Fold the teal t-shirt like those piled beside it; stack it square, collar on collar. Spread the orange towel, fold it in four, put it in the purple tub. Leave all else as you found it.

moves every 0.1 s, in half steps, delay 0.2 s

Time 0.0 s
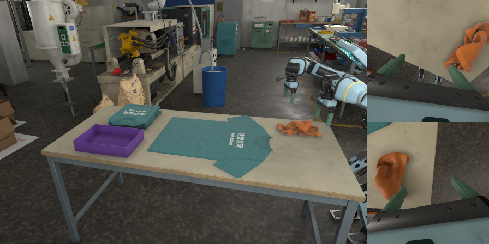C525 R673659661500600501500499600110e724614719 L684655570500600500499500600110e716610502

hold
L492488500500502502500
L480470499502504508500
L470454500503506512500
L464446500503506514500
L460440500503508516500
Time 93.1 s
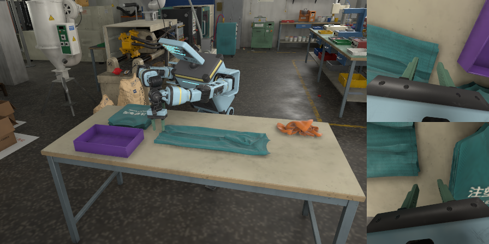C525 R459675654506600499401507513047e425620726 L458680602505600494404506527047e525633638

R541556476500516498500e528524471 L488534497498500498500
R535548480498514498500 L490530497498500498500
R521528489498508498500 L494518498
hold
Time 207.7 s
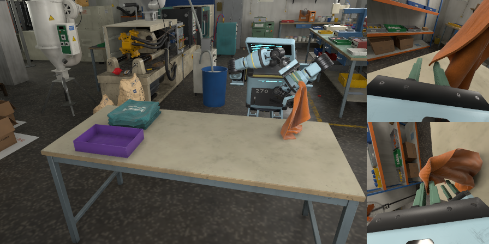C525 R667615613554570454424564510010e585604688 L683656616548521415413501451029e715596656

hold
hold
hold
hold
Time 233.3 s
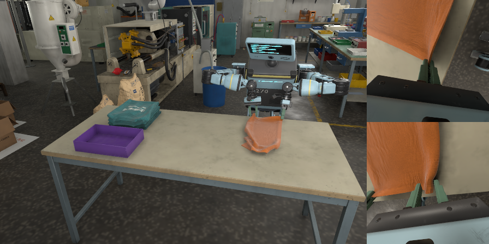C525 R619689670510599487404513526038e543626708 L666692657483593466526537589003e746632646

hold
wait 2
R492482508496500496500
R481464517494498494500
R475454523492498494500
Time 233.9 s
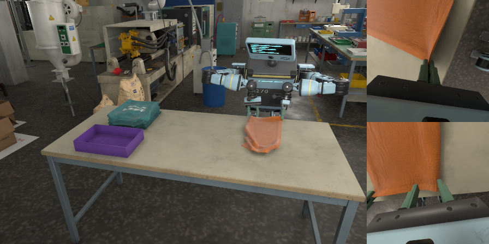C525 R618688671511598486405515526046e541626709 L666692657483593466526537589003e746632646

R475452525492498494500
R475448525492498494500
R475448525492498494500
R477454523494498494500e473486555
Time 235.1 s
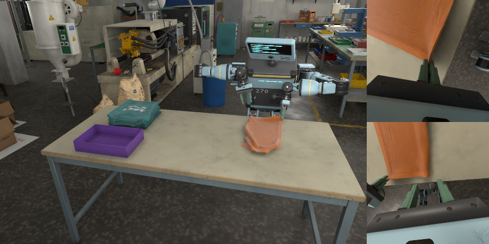C525 R609669680521595477406526522046e530621730 L666692657483593466526537589003e746632646

L521470483500504502500
R500500500 L523470483500506502500
L525472481502506502500
L527472479502506504500
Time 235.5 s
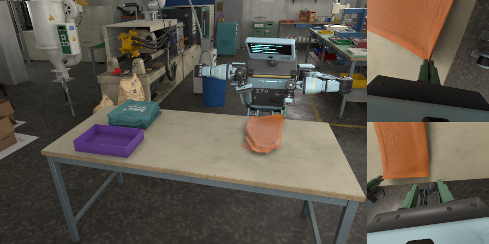C525 R609669680521595477406526522046e530621730 L670686654480592467528537588003e753630649

L527474477500506504500
L527478475500506504500
L529482473500506504500
L531488474500508502500e549498527
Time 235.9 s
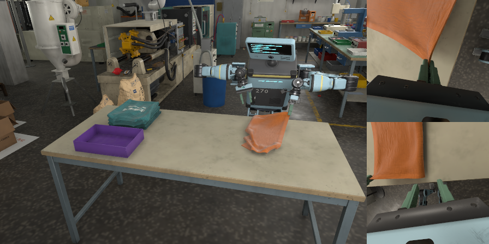C525 R609669680521595477406526522046e530621730 L676680649476592469531538587003e765629653

L531494474500508502500e545500526
L532500472502506502500e541506526
L532504472502506500500e539508524
L532504472500508500500
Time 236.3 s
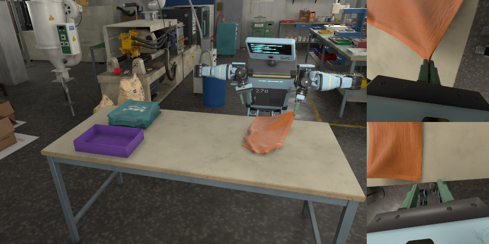C525 R608669680521595477406526522046e530622730 L683679643473591470535538586003e775629659

L532506472500508500500
L532508472500506502500
L532510472500506500500
L530512471500506500500
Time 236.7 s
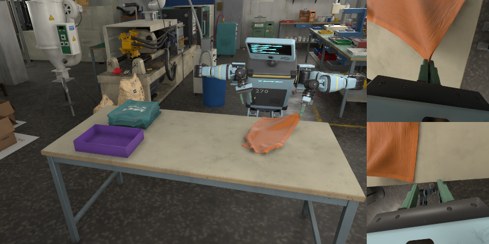C525 R608669680521595477406526522046e530622730 L690680637470591472539538584003e782631665

L527516473502506500500
L525518473502506500500
L523520475500506500500
L521518479500504500500
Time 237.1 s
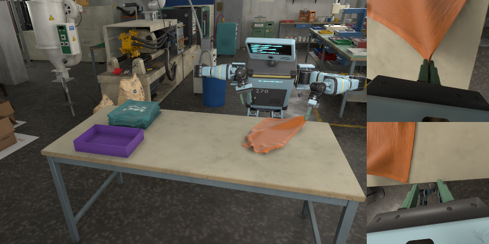C525 R609669680521595477406526522046e530622730 L696684631469592474542537582003e786634669

L513510489
L504504496500502500500
hold
hold
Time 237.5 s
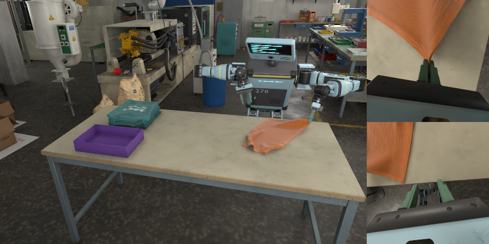C525 R608669680521595477406526522046e530622730 L699686628468591475544538581003e788635670

L510502495502502502500
L521504487504504504500
L527504481506506506500
L529506479506508506500
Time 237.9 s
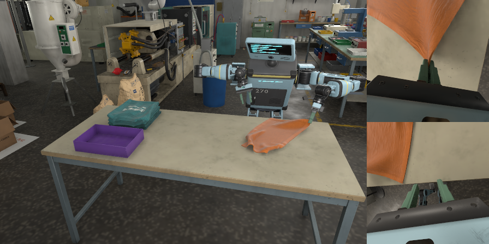C525 R608669680521595477406526522046e530622730 L701687627466591477545537581003e789636672

L531508478506508506500
L533510476506508506500
L533510476508508506500
L533512478508508506500
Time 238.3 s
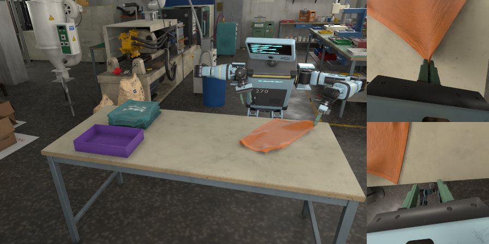C525 R608669680521595477406526522046e530622730 L708688622460590483547536580003e792637676

L531512480508506506500e506496506
L529512479506506506500e504498504
L525512481506506504500
L521512485506506504500
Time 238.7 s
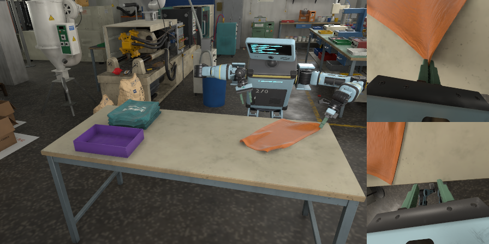C525 R608669680521595477406526522046e530622730 L715691617454588491550534580003e793638677

L512506491
hold
L500500500
hold
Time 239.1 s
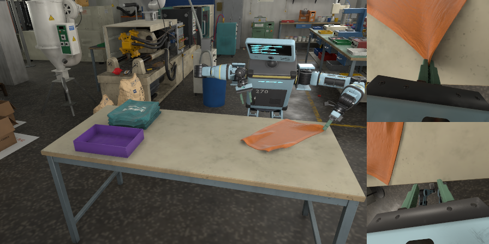C525 R608669680521595477406526522046e530622730 L718693615453588493551534579003e793638677

L500500500500500500510
hold
hold
hold
L500500500502500500512
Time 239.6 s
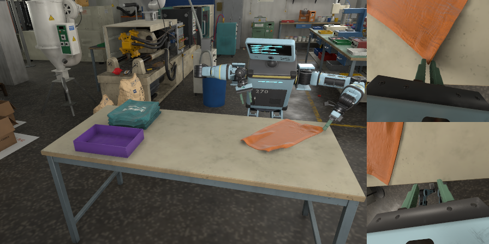C525 R609669680521595477406526522046e530622730 L718693615452588493551534579013e793639677

hold
L498500500500500500500
hold
L500500500
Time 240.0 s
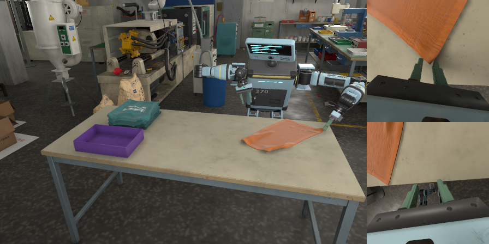C525 R609669680521595477406526522046e530622730 L718693615452588494551533580025e793639677

hold
hold
L506488498500500498512
L512476497502496496500
L510466503504490492500
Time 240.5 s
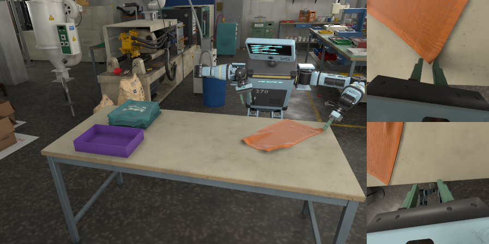C525 R609669680521595477406526522046e530622730 L718692615453588494551533579025e793638677

L503464510505488490500
L499462518505486490500
L497462526507484488500
L492464532505486488500
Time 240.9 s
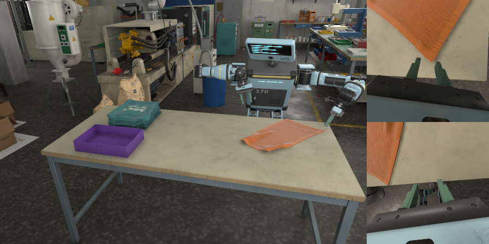C525 R608669680521595477406526522046e530622730 L719684617459591493546527585037e793636677

L488470531504488492500
L491482520
L496494508502498498500
hold
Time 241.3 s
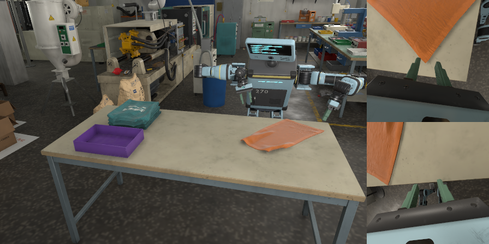C525 R608669680521595477406526522046e530622730 L717678623465593492539522589037e794634677

hold
B501500500
B510499500
B524497500
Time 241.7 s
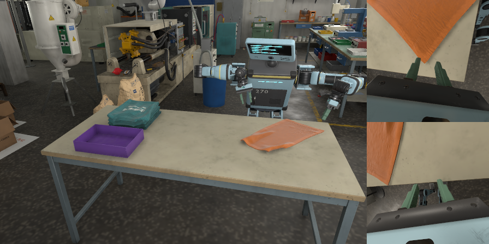C525 R608669680521595477406526522046e530622730 L717677623466594493539521589037e793634677

B537495500
B540495500
B532496500
B516498500
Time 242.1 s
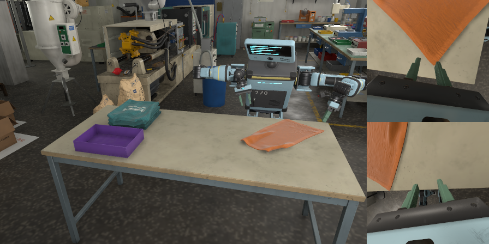C525 R603669667521595477406526522046e524622717 L711678610466594493539521589037e788634664

hold
L504496506
hold
hold
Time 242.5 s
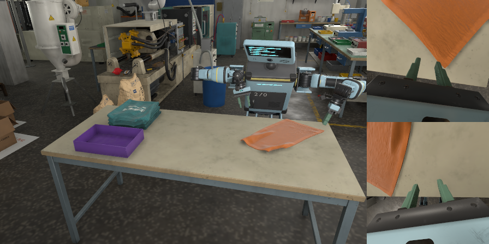C525 R602669664521595477406526522046e523622714 L710677607466594493539521589037e786634661

hold
hold
R497498490498490504500 L495498512500496498500
R491496476498482506500 L489496521502490496500
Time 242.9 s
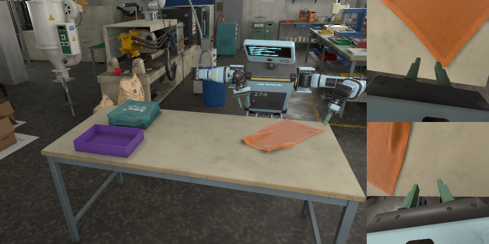C525 R602669663521595477406526522046e523622714 L710678607466594493539521589037e786634661

R490496469498478506500 L487494527504488496500
R490496469498476508500 L484496529504488496500
R488494467495474510500 L484496529502488496500
R488496465495474510500 L484496531502486496500
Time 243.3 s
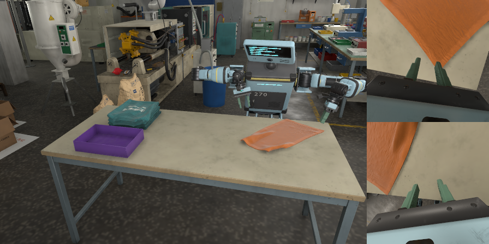C525 R600668657520596478402521506046e524622711 L708677612469595492532518593037e786633661

R488496465495472510500 L484496533504486496500
R488496463495470510500 L484496533504486496500
R488496463495470510500 L482496533504484496500
R486498461495470510497e513494481 L482498533504484494500
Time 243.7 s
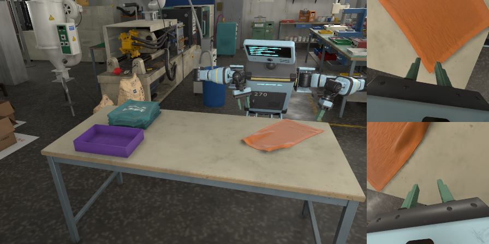C525 R597667649517596479403513481046e526623707 L704676620473596491521515597037e786633660

R486498459495468510500 L482498535504484494500
R486498459495468512500 L480498535504484494500
R488498461495468512500 L480498535504482494500
R488498459495466512500 L482500535504482494500
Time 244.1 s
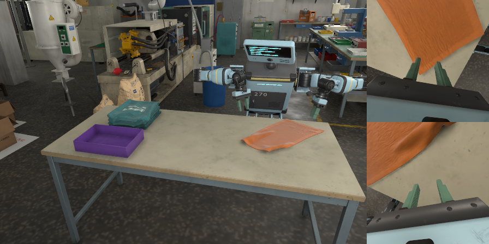C525 R594666641515597480408506461043e528622703 L700675626478597491511512599037e783631657

R488500459495464512500 L482500533504484496500
R488500459493466512500 L480500533504484494500e481484481
R486500459493466512500 L480500533504482494500e475482479
R486500459495464512500 L480500533504482494500e475484479
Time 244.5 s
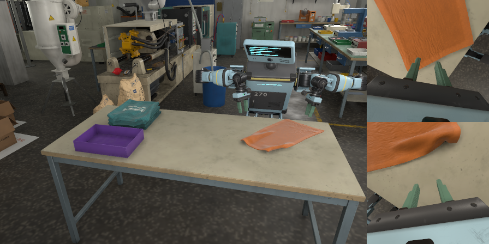C525 R591666632512597480422497438043e531623698 L696675634483598491498509600037e780629653

R488500461495464512500 L480500531504482494500
R488500461495464510500e515494483 L480500531504482494500
R488500461498464508500e515496483 L478502531504484496500
R490502461500462508500 L478504529502486496500
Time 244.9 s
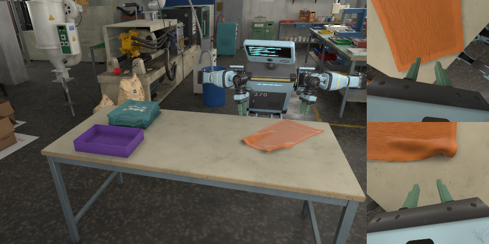C525 R589666623509598480442489419043e535622694 L691675641489599491484507599037e774625648

R492506464500464508500 L481504527500486496500
R494508464500464508500 L481504527500486496500
R494510464500464506500 L481506525500488496500
R496510464500464506500 L481506525500488496500
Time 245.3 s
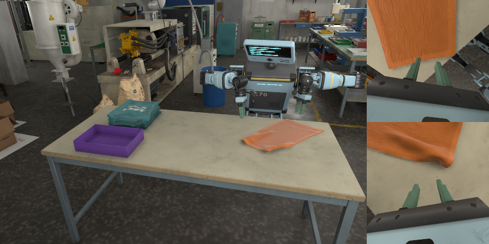C525 R587667615509598483467487406043e539624688 L686676647493599491474507596037e767622644

R496512466500466506500 L483506523500486496500
R496514468500466508497 L483508523500486496500
R498516468500466508497 L483510523500488496500
R498516468500466506500e527502475 L483510521500488496500
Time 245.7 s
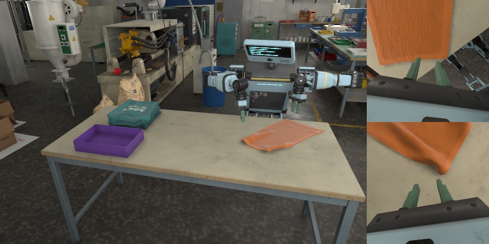C525 R586670607509599486494486401040e544626683 L682677652497599490464508593037e758620639

R498516470500468506500 L485510519500490496500
R497514472500470506500 L485510519500490496500
R499518472500470506500 L485510519502488498500
R499516472500472506500 L485510517502488498500
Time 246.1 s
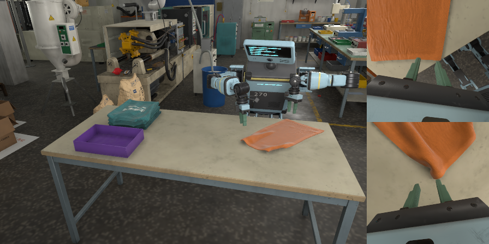C525 R585673601508599488519487403040e550627678 L679679656501599490457509590037e750619635

R499516476500474506500 L487510515500490496500
R499516478500474504500 L487510513500492496500
R501516478500476504500 L487508513500492498500
R501512480500480504500 L489508511500492498500
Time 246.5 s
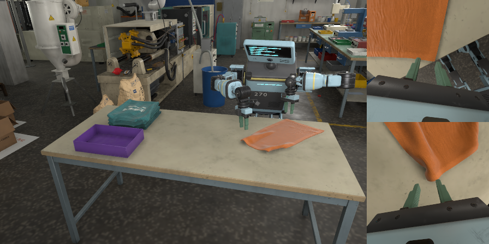C525 R585677595506599490539489409040e557629673 L676681660504599491450510586037e743618633

R501506488500488504500 L494504506
hold
L500500500
R500500500500500500500
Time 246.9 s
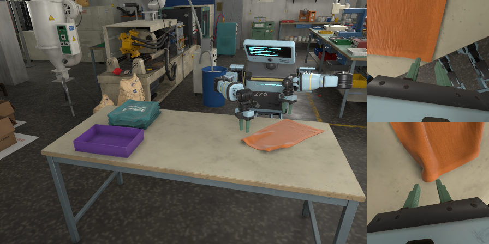C525 R585679592505599491548490413040e560630671 L674682661506599491447511584037e739618632

hold
R500502500 L500502500
R500514500 L500510500e500496500
R500528500 L502520500e502502498
R502536498 L502526498e500516496
R502540498 L504530498e502524494
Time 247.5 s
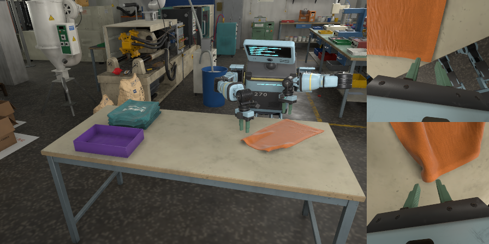C525 R585681592505599491549490413040e560631671 L674684661506599491447511584037e739618632

R502542498500500498500 L504532498e498520496
R500540498 L502530500
R500536498 L502528500
R502532498 L502524500
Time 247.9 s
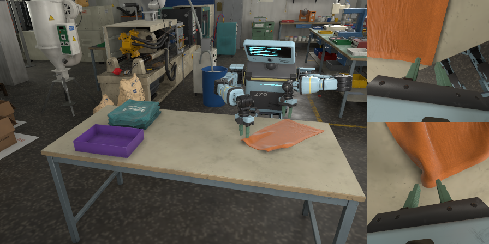C525 R586689592506599491548490413040e560636671 L675691661506599491447511584037e739623631

R502518498 L502514500
hold
hold
hold
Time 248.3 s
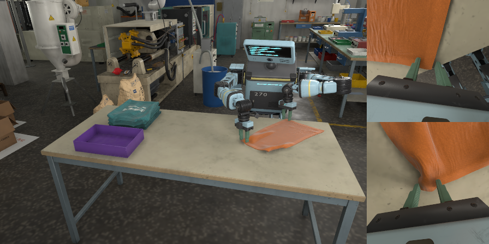C525 R586695592506599491549490413040e561638671 L675695661506599491447511584037e739625631

R500502500 L500502500
R500506500 L500504500
R500508500 L500504500
R500506500 L500504498
R500508500 L500506498
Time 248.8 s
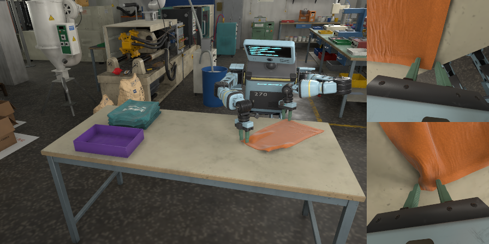C525 R586696592506599491548489413040e561639671 L675695661506599491447511584037e739626630

L500506498
hold
R500508500500500500495 L500506498500498500495
hold
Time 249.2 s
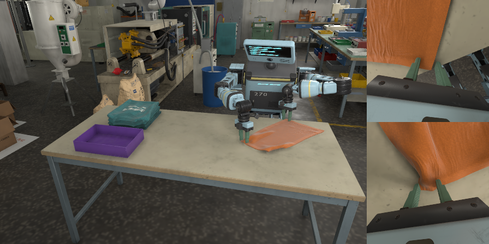C525 R586696592506599491549489413040e561639671 L675696661505599491447510584036e739626631

L502504498
R502508498
R502508498500500500495 L500504498500500500495
hold
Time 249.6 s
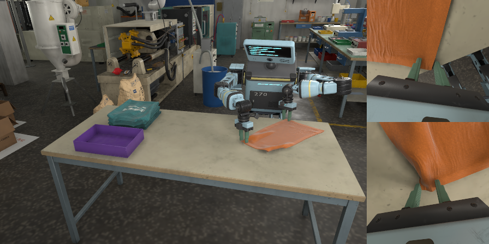C525 R586696592505599491548490413031e560639671 L675696661505599491447510584027e739626631

R502506498500500500494 L500504500500500500496
hold
L500506500
hold
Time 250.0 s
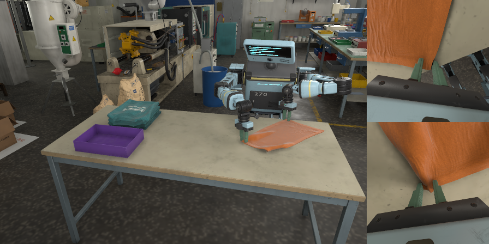C525 R586696592505599491548490413025e561639671 L675696661505599491446510584024e739626631

R502508498500500498494 L500504500500500500494
hold
R500508498500500500494 L500504498500500500495
hold
R500508498500500500493 L502506496500500498492
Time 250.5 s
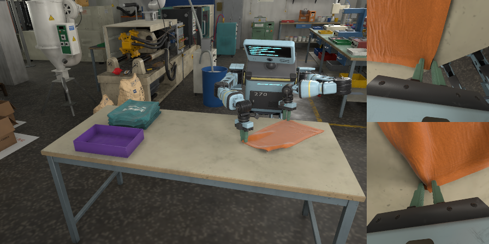C525 R586696592506599491548489413015e561639671 L675696661505599491446510584016e739626630

R500508498500500500493 L502506496500502498492
L504506494500500498495
R500508500502500500500 L504506494500500500495
L504508498
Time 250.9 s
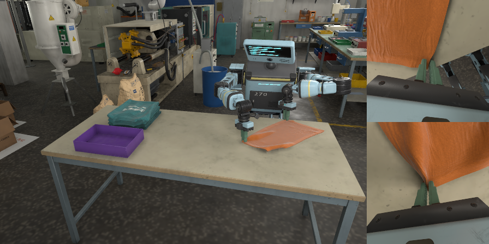C525 R586696592505599490548489413007e561639671 L675695661505599491447510584007e739626631

L504508500
L504508502
hold
L504506504502500498490
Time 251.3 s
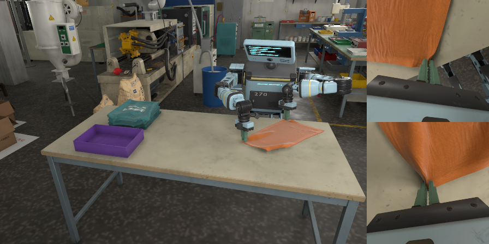C525 R586696591506599490548489413006e561639671 L675694660505599490447511584004e739625631

hold
R498508502
L502506506
hold
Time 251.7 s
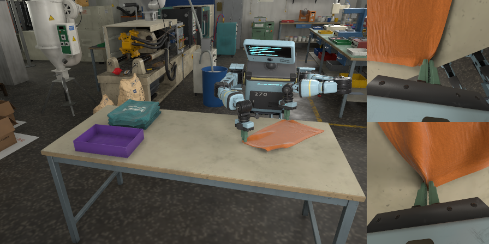C525 R586696592506599490548489413006e561639671 L675694660505599490447511584002e739625631

hold
hold
hold
hold
hold
L502504504
hold
L502506504
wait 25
R498510502
hold
R498508502
hold
hold
hold
hold
hold
R498490504500498500500 L504488500502500498500
R496470504500494500500 L506470498502498498500
R494454506500492500500 L506458492500496498500
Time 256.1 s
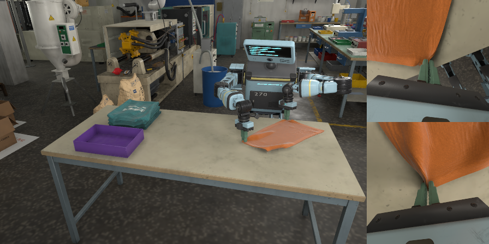C525 R586695592506599490549489414006e560639671 L676693661506599491447511584002e740625631

R494450506498494498500 L507456488498498498500
R494450504498494498500 L509456486498498498500
R494448504498494498500 L507452484498498496500
R492446504496498498500 L509450480494502496500
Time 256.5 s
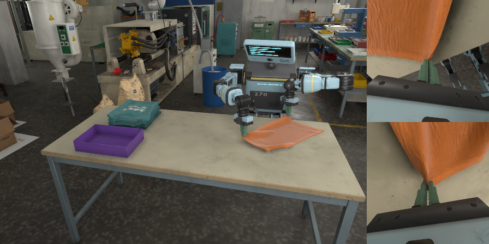C525 R585685593507599490553487416006e558634672 L677684659507599490445512583002e743619633

R490446503492504498500 L509450478492506496500
R488448503492510498500e479472517 L509448472492510496500e515470515
R488446503492512496500e479470517 L510448466490512495500e517468517
R486446503490512495500 L510446462490512495500
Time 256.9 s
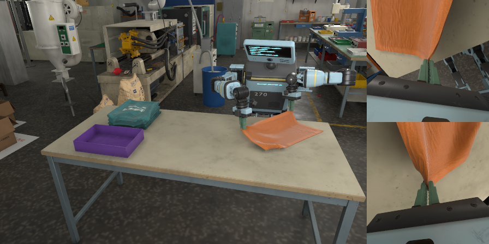C525 R583673593509598485551482416006e554629675 L679672653509599485449517584002e746613636

R484444503490512495500 L508444460490512495500
R484444503490514495500 L508446456490514493500
R484446503490514495500 L508446452488514493500
R482446503490514495500 L509446448488514495500
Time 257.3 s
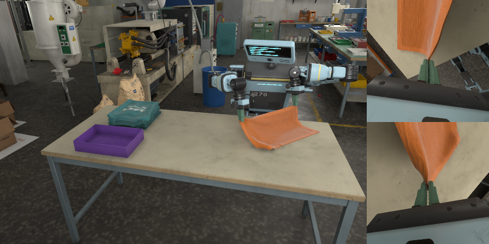C525 R580661594510597477542475413006e550624679 L681660645511597478458525587002e750608639

R482446503490514493500 L507446446488514495500
R482448503490514493500 L505448446488514493500
R482450503488514495500e485476519 L501450446488514493500e501480510
R484452503488514497500 L499452446486514497500
